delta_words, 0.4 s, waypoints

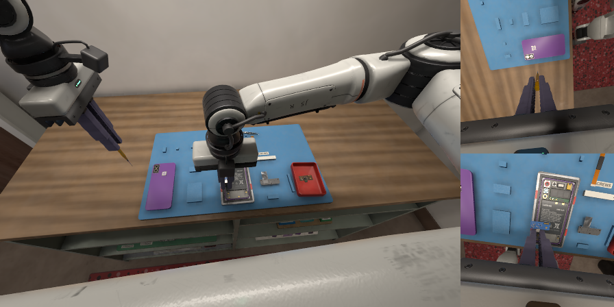R -11 442 214, 0 100 1, 100 0 9, 7. L -275 319 260, 0 100 0, 9 0 -100, 10. Base. Head -8 54. Camera 507, 0 81 58, 100 0 0

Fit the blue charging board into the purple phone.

R right 31 down 21 near 31 tipaway 0 close 2 L right 0 tipaway 0 close 10 B500500500 E500500
